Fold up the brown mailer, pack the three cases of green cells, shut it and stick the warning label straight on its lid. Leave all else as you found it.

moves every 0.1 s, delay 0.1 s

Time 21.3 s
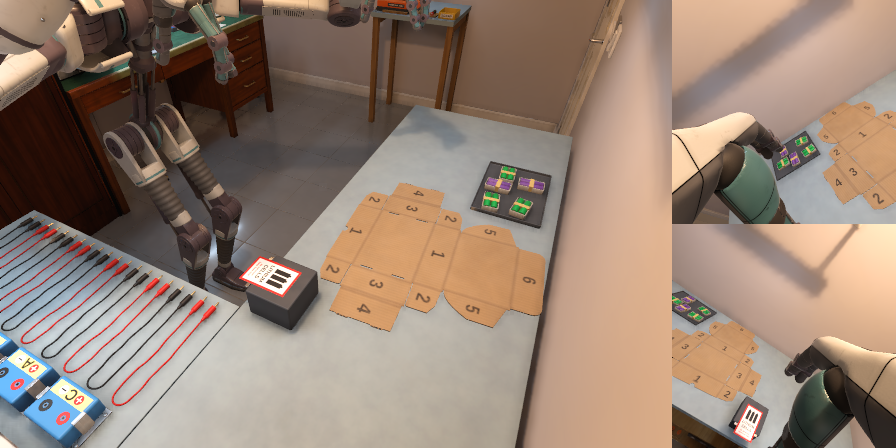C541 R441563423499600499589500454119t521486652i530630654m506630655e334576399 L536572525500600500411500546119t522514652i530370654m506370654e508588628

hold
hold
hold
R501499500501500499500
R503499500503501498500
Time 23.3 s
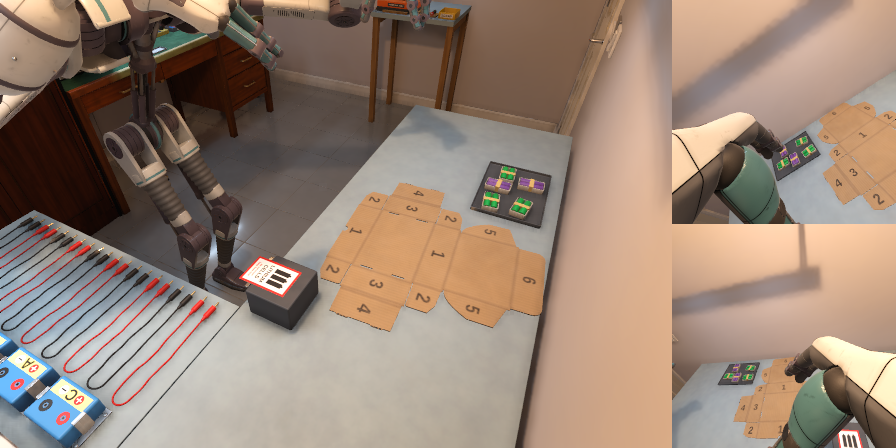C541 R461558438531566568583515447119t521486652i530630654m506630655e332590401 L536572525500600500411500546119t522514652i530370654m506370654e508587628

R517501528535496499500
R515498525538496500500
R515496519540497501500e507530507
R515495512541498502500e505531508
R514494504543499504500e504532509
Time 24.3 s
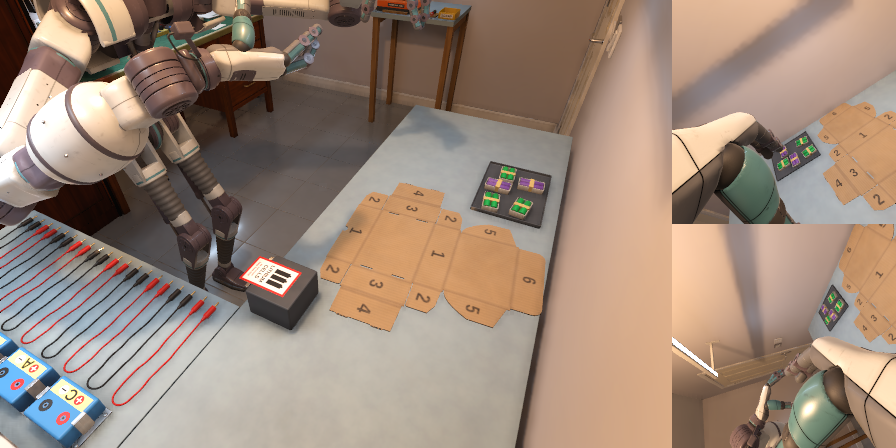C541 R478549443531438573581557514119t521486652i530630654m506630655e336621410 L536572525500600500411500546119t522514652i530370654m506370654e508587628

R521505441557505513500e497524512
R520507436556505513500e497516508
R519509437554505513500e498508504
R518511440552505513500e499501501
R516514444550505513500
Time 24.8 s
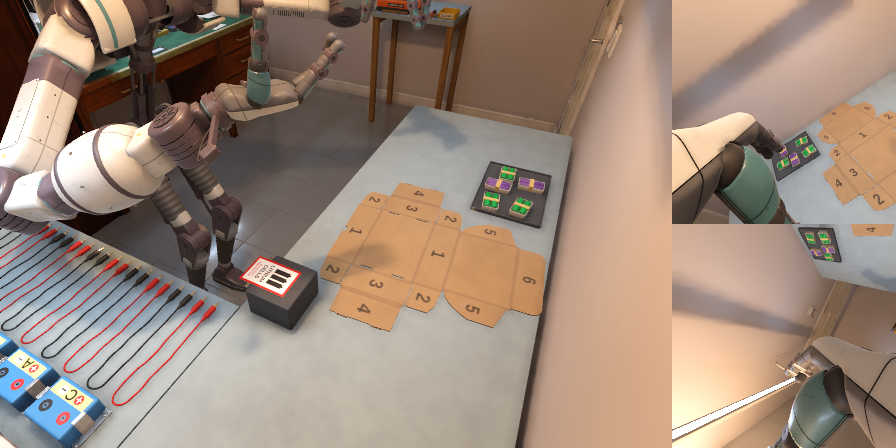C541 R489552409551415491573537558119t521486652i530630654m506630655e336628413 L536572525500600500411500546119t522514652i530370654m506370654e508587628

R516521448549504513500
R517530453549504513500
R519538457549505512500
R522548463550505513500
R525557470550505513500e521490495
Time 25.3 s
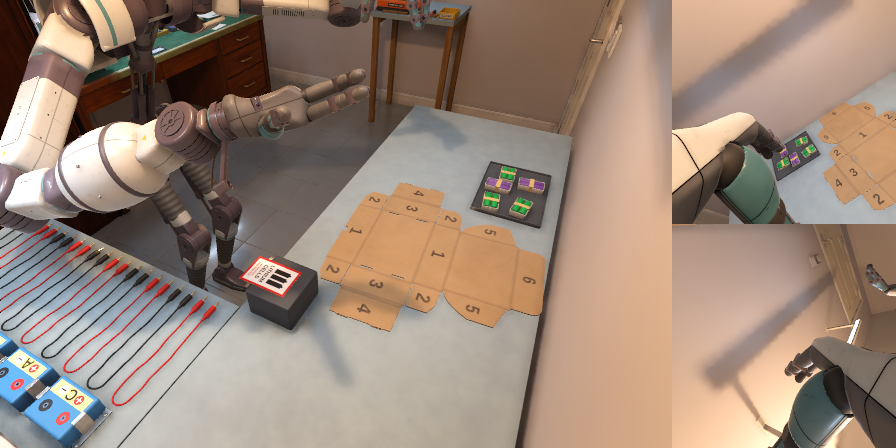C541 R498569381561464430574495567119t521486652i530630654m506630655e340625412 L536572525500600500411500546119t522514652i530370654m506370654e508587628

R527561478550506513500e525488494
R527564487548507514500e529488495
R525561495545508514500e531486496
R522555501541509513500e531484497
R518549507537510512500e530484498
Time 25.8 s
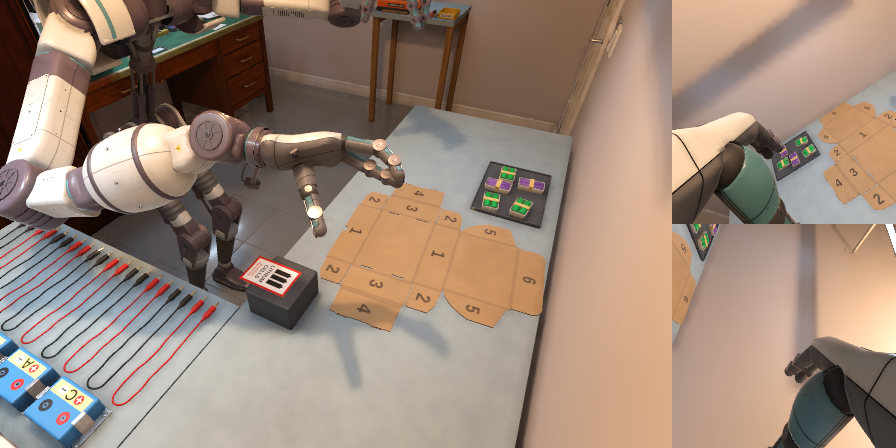C541 R510604372551543425586466539119t521486652i530630654m506630655e354620410 L536572525500600500411500546119t522514652i530370654m506370654e508587628

R514544510534510512500e529485498
R511538512531510512500e528485499
R509534514528511512500e526484499
R506527515525511512500e525483500
R503524515523511511500e523484500
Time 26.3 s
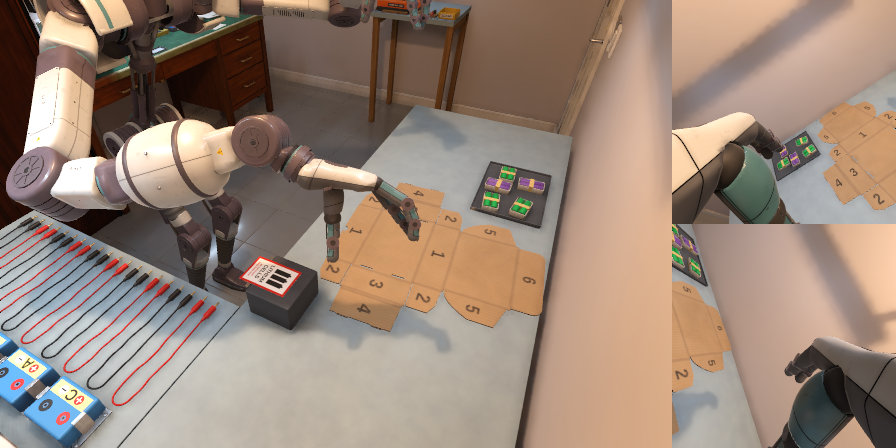C541 R516627379525585455596473503119t521486652i530630654m506630654e368612410 L536572525500600500411500546119t522514652i530370654m506370654e508587628

R501518514521511511500e521485500
R499515514519511511500e520485501
R499512514517511510500e518486501
R498508512514511509500e516485501
R497508511512510509500e514488501
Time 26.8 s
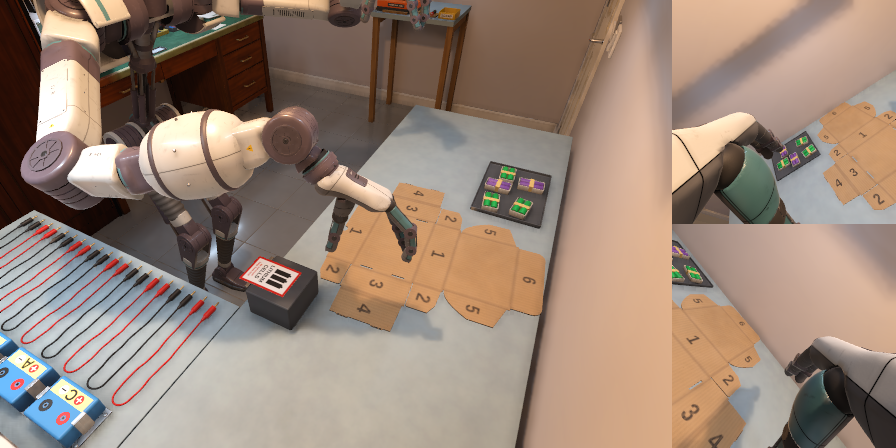C541 R515637388502599484597494477119t521486652i530630654m506630654e378605410 L536571525500600500411500546119t522514652i530370654m506370654e508587628

R497504510510509508500e513488501
R497503508509508507500e511489501
R497501507508507506500e510491501
R497501506506505505500e508492501
R498500505505504504500e507494501
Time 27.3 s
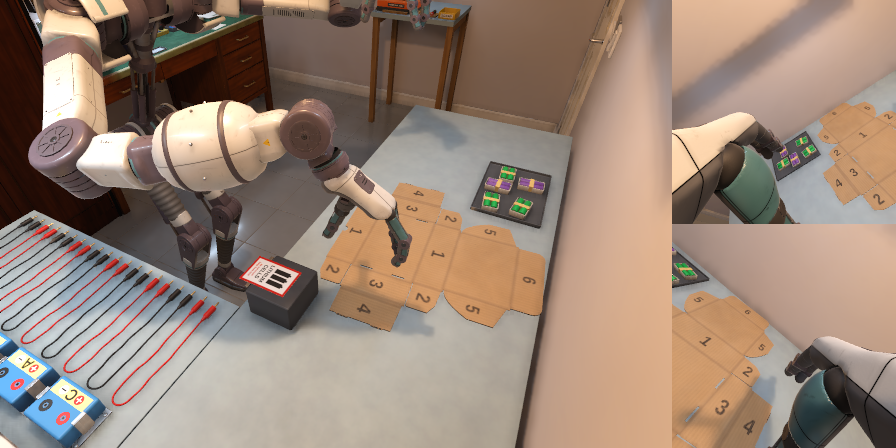C541 R512639393488599502592512464119t521486652i530630654m506630654e383600410 L536572525500600500411500546119t522514652i530370654m506370654e508587628

R499499503503503503500e505495501
R499501502502503503500
hold
hold
hold
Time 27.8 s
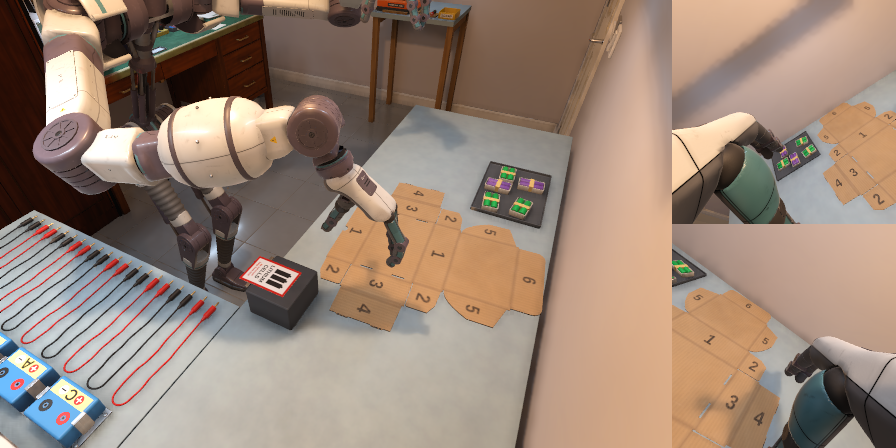C541 R512639395484598507590517460119t521486652i530630654m506630654e385598411 L536572525500600500411500546119t522514652i530370654m506370654e508587628

hold
hold
R499500500
hold
hold
R500499501
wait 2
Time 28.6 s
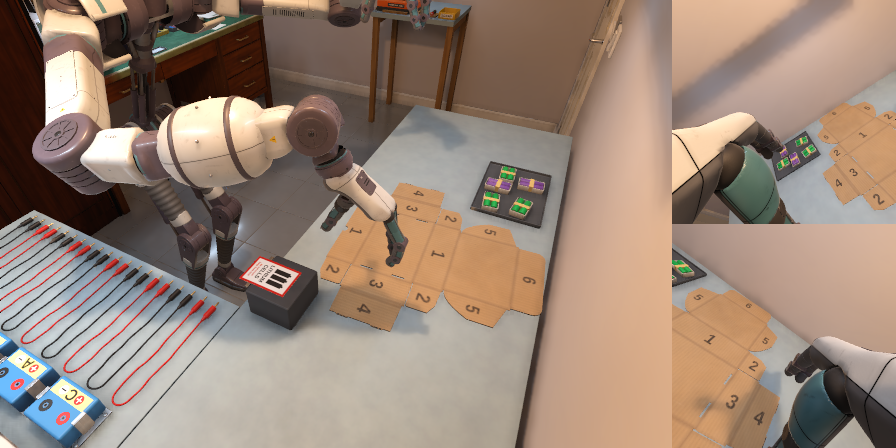C541 R512639395484598507590517460119t521486652i530630654m506630654e384598411 L536572525500600500411500546119t522514652i530370654m506370654e508587628

R506505497t500503501i500497501m500497500 L508519491501500501500t500497501i500503501m500503500e500497505
R512509495t500506501i500494501m500493500 L516537483501499502500t500494501i500506501m500507500e500503502
R515513494t500509501i500491501m500490500 L521549479501498503500t500491501i500509501m500510500e499513495
R516512493t500511501i500490500m500489500 L522549478501499503500t500489501i500510500m500511500e498519489
R515511493t500510500i500490500m500489500 L521548477501499502500t500490500i500510500m500510500e498519487
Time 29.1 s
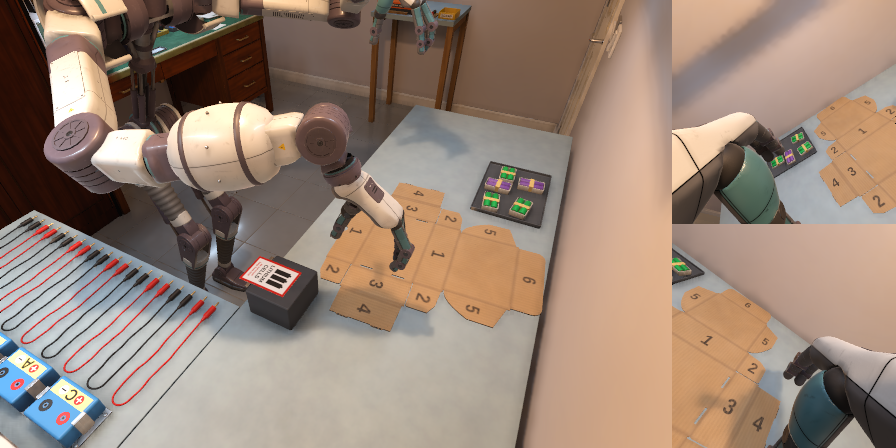C541 R517643393484598507590518460104t522496653i530620655m506620654e390599413 L543588517496600502411496545104t522504653i530380655m506380654e508591627

R513512494t500507501i500497500m500498500 L520547478501499502500t500493501i500503500m500502500
R511512495t500499500m500499500 L520548479501499502500t500501500m500501500
R511511495t499500500i500499500m500498500 L520547478501499502500t499500500i500501500m500502500
R510513496t500504500i500497500m500497500 L520548478501499502500t500496500i500503500m500502500
R508515497t500515501i500491501m500495500 L520548478501499502500t500485501i500509501m500505500
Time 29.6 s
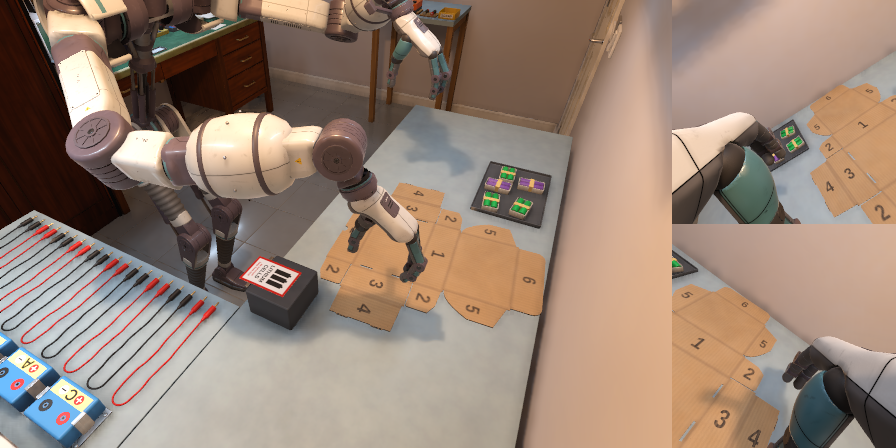C541 R523649390484598507590518460092t521501654i530614655m506614654e396601417 L553613506491600504410490543093t521499654i530386655m506385654e507600618

R506515497t500499500i500499500m500499500 L521548478500498502500t500501500i500501500m500501500
R505515498t500499500i500499500m500499500 L520548478501498502500t500501500i500501500m500501500
R504515498t500494499i500503499m500501500 L520547478501499502500t500506499i500497499
R503515498 L520547479501499502500t500502499
R502516499 L519548480
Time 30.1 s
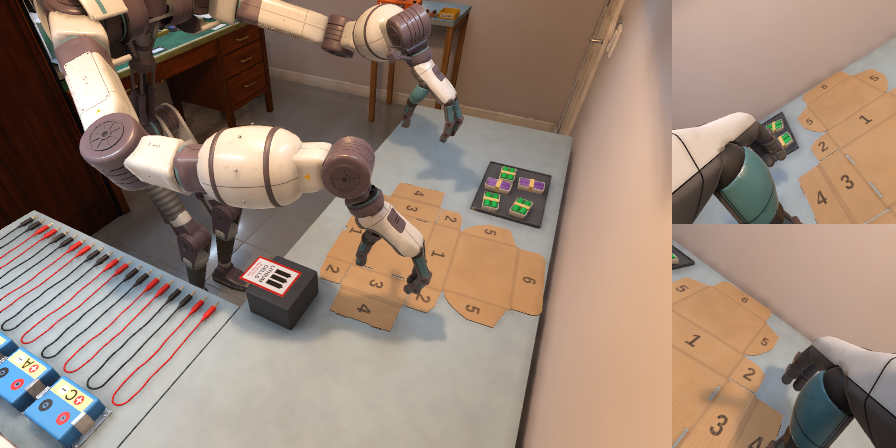C541 R525657389484598507590518460089t521504654i530613655m506613654e399603419 L564637495486599507410484541089t522496654i530387655m506387654e504608605

R502516499e502503502 L517548482500499501500
R503516499 L514547487
R503515499 L512546491500499500500
R502516500 L509546494
R502515499 L508544497
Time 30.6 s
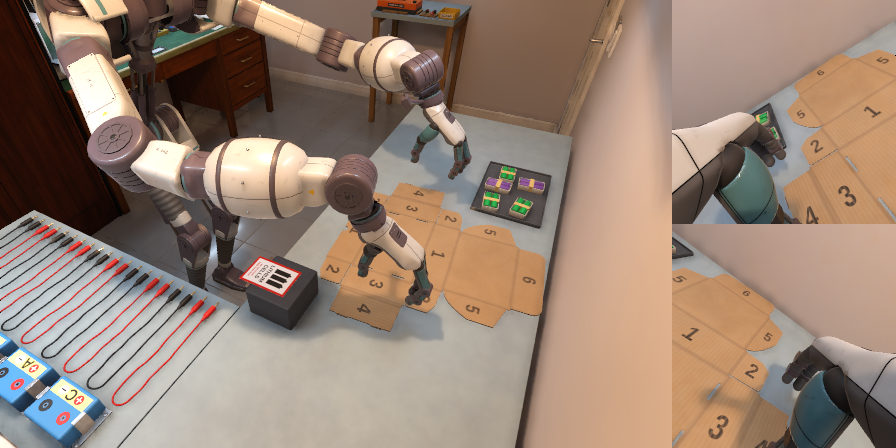C541 R527665388484598507590518460089t521503653i530613655m506613654e401606421 L570661489483598507410482539090t521497653i530387655m506387654e500616596

R501509499 L505527498
L501511500
hold
hold
hold
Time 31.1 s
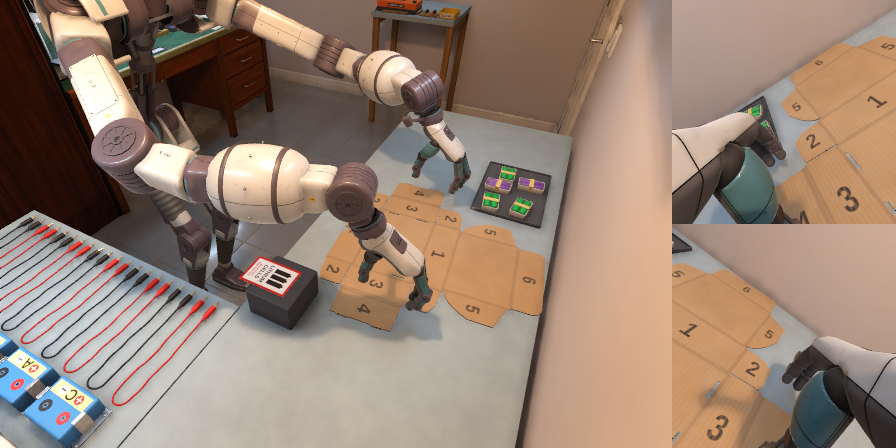C541 R527667388484598507590517460089t521503653i530613655m506613654e401607422 L571668489484598507410483539090t521497653i530387655m506387654e499619595

hold
R501501500
R501501500
hold
hold
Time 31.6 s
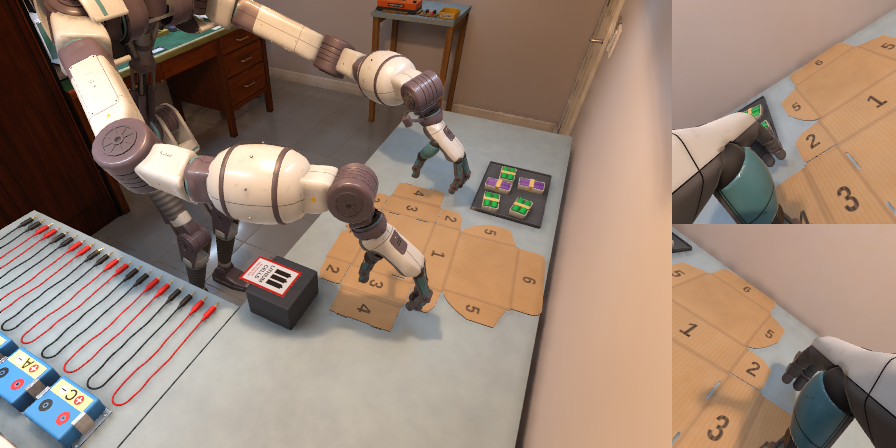C541 R527668388484598507590517460089t521503653i530613655m506613654e402607422 L571668489484598507410483539090t521497653i530387655m506387654e499619595

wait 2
R500509501 L500509500
R500517502 L500517501
R499523502 L500523502e498507502
R500520502 L500520502500501500500e498505503
R499512501 L500513501
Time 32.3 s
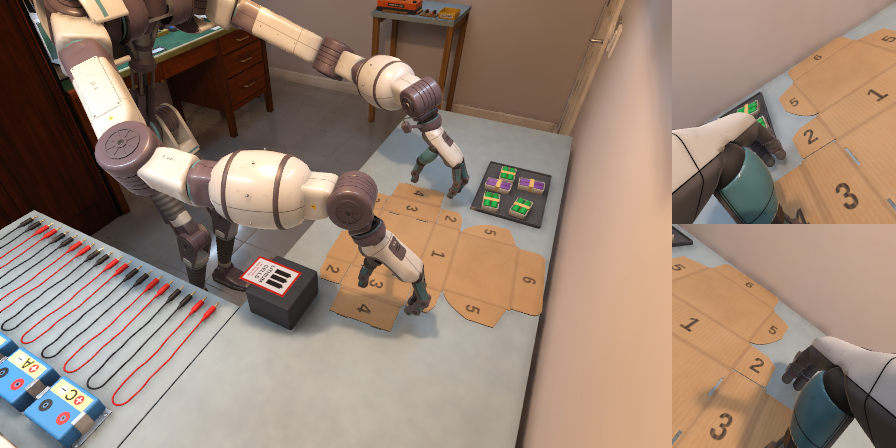C541 R527675389484598507590518460090t521503653i530613655m506613654e402610423 L571674489484598507410483540090t521497653i530387655m506387654e498621595

hold
hold
hold
R500501500
hold
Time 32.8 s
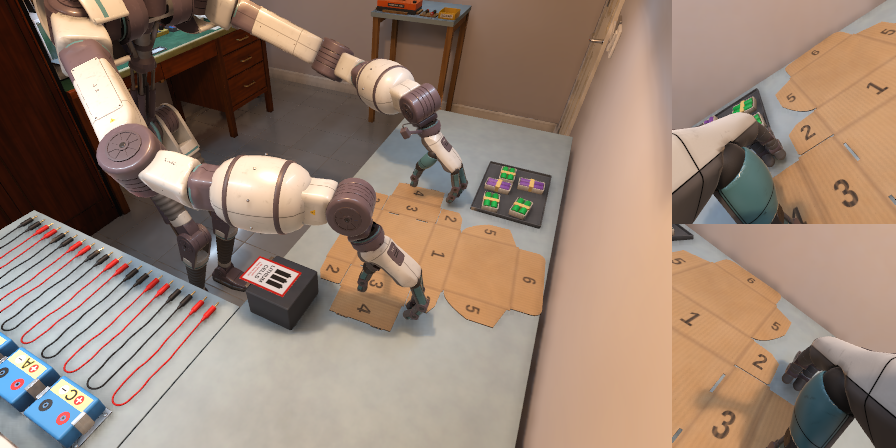C541 R527676389484598507590517460090t521503653i530613655m506613654e402610423 L571677489484598507410483540090t521497653i530387655m506387654e498622595

R501502500 L500501501
R500503500 L500503501
R500505500 L500505500
R500505500 L500505499
R500506500 L500505499
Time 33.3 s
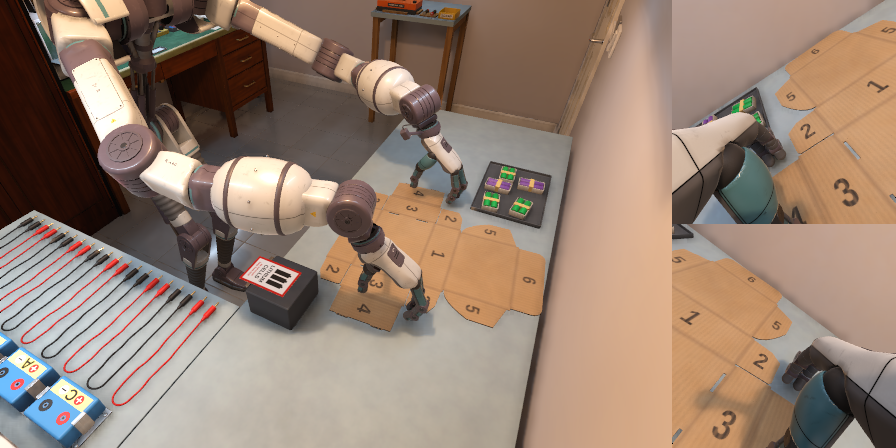C541 R527678389484598507590517460090t521503653i530613655m506613654e402611424 L571678489484598507410483540090t521497653i530387655m506387654e497622595

R500506500 L500505500
R500506500 L500506500
R500498500 L500500500
hold
hold
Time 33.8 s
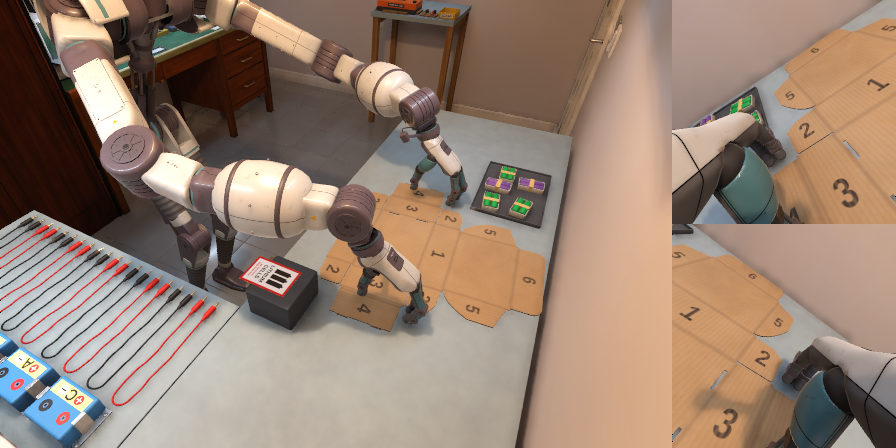C541 R527679389484598507590517460090t521503653i530613655m506613654e402612424 L571679489485599507410483540090t521497653i530387654m506387654e497623595

R500501500 L500500500
hold
hold
R500501500 L499501501
R500502500 L499502501
hold
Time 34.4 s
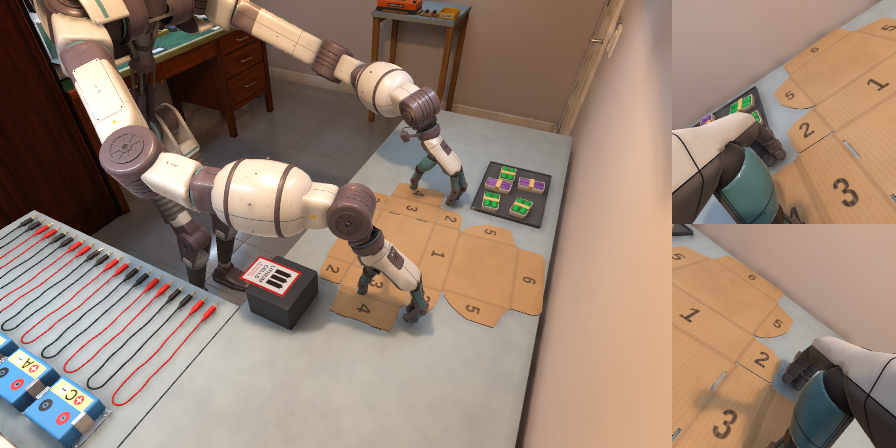C541 R527679389484598507590517460090t521503653i530613655m506613654e402612424 L571679489484599507410483540090t521497653i530387654m506386654e497623595

L500502500
R500500500
hold
R500501500
R500503500
R500505500 Lm499500501
R501506500
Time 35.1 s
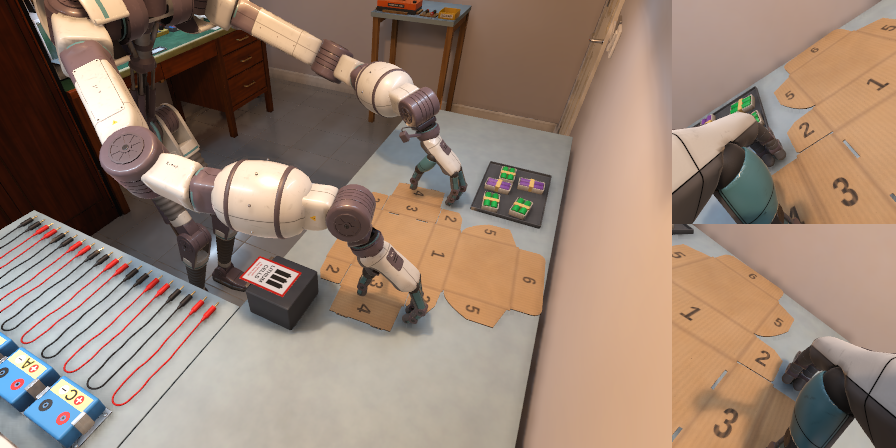C541 R526681389484598507590517460090t521503653i530613655m506613654e402612424 L571679489485599507410483540090t521497653i530387655m506387654e497623595

R501506500
R500500500 L500501500500500500500
hold
Ri500501500 L501501500
hold
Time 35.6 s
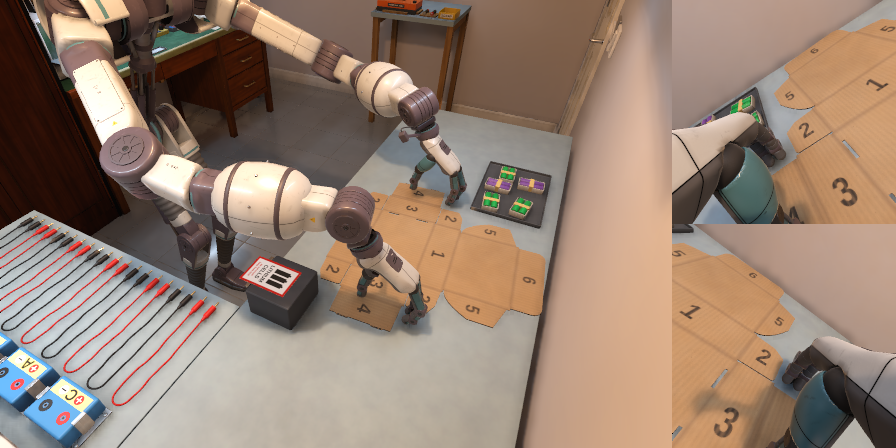C541 R526681389484599507590517460089t521503653i530613655m506613654e402613424 L571679489485599507410484540089t521497653i530387655m505387655e497623596

Lm500500499
hold
R501501500
R501502500 Lm501499500
hold
R500503500m500501500
hold
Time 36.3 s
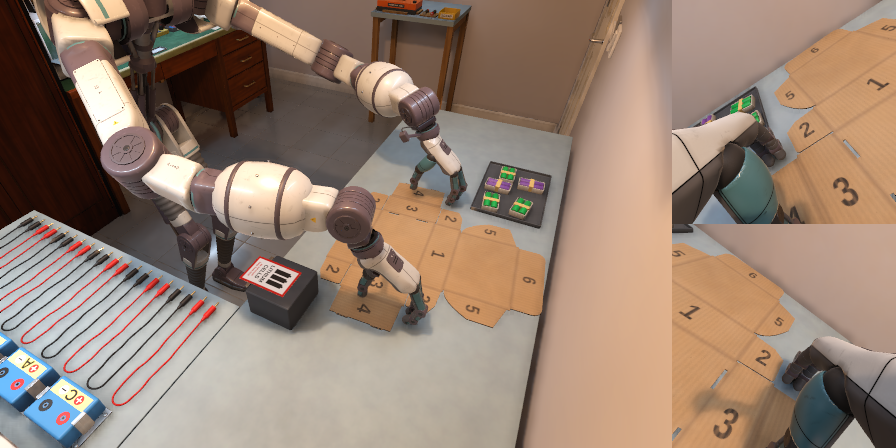C541 R527681389485599507590517460089t521503653i530613655m506613654e402613425 L571679489485599507410483540090t521497653i530387654m506386654e497623596

hold
R499502502
R496502506 L499501500m499500500
R495503510 L498502500
R495503511
R495503514501501501500 L501503505500501500500m500501501
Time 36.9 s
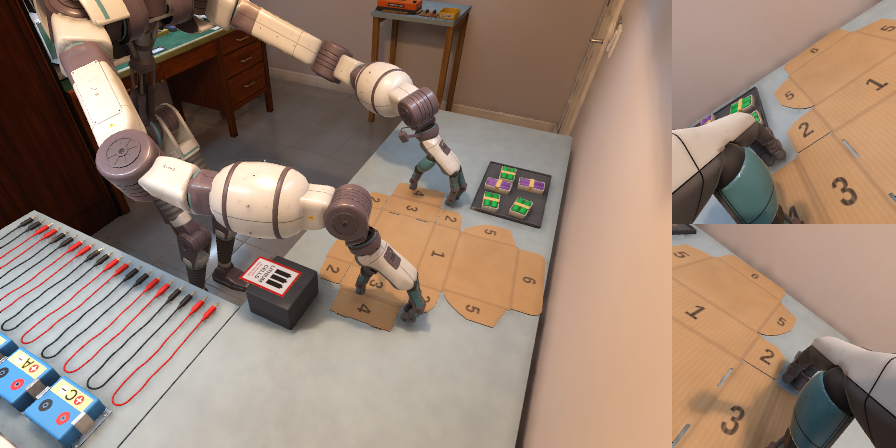C541 R525681392485599506590516460090t521503653i530614654m506614654e399614423 L571679489485599507410484540090t521497653i530387654m505386654e497623596

R495503519501503501500 L504503511500503501500
R495503522501504501500i501499501m500500501 L507503517500504501500
R495504524501505501500m500499501 L508503519500505501500
R495503524501505501500i501498501 L506503518501505501500m499500500
R494504522501504501500i500498500 L503503517501504501500
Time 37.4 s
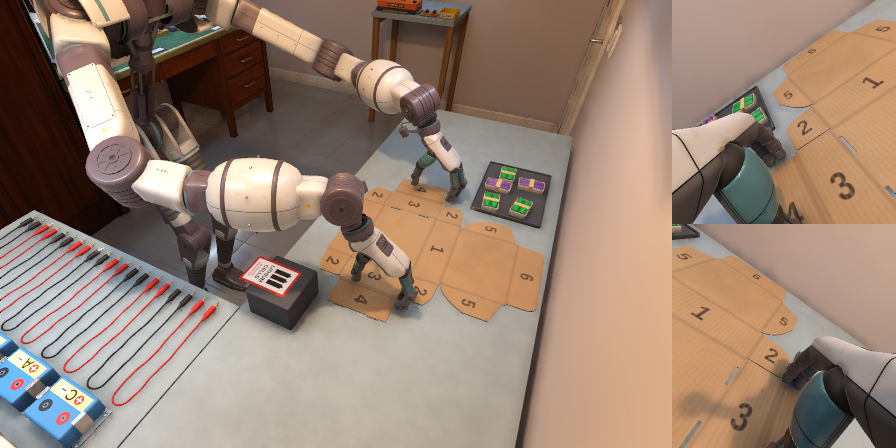C541 R523681402486599508587516453091t522503653i530614655m505615655e394617422 L573679496486599508413484547089t521497653i530387654m506388655e498624602

R490504519 L497503515
R485503516501501502500i500499499m501498500 L490503515500501501500
R478504516m501497500 L480503516
R472504517 L472503518m500500501
R467503518 L468503519m500501501
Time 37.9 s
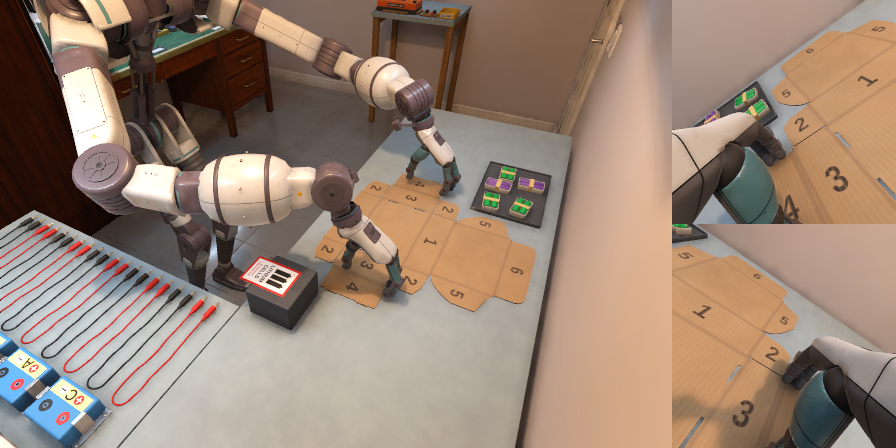C541 R515681411486599507586516451090t522503653i530612654m506615654e385619418 L567679504487599508414485549091t521497653i530386654m505385654e497627614

R465503519m500497501 L466503520
R465503520 L465503520m500503500
R465504521m500497500 L465503521
R468504524i500501500m500497500 L468503524m500504500
R473504527 L473503528
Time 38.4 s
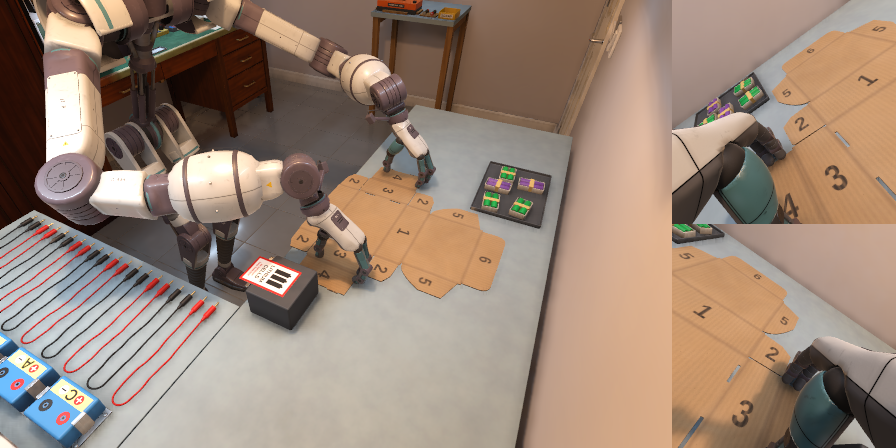C541 R498681421486599507586515451089t522503653i530612654m506613654e369622414 L550679514487599507414485549090t521497653i530387654m505386654e492632630

R480503530501499502500 L479503531501499502500
R487504532 L484503535501498502500m500503500
R491504533501499502500 L487504536
R492504533 L489504534
R492504529502498502500 L490503529501499502500
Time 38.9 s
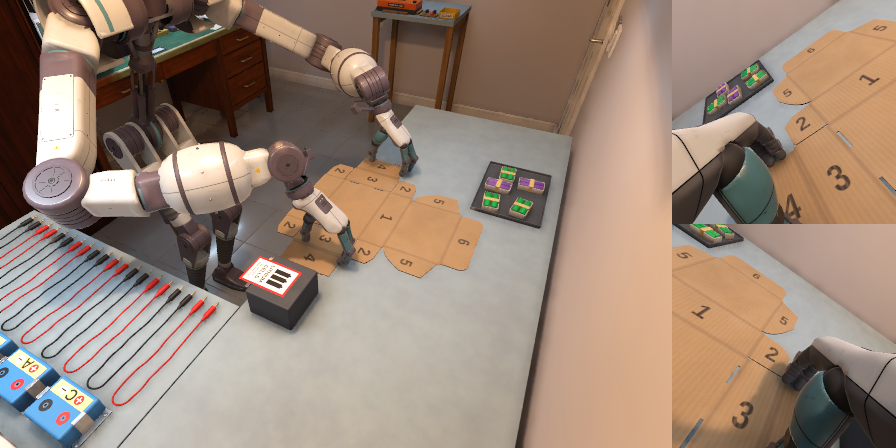C541 R491681436486599507586516452089t522503653i530613654m506612654e365624414 L542679531487599507414485548089t521497653i530387655m506388654e488632648

R492504523i500501501 L490503523m500501501
R492504516m500499501 L491503516
R492504511 L491503510
R493504507501500501500m501499500 L493504506m500501500
L496504503i500500501
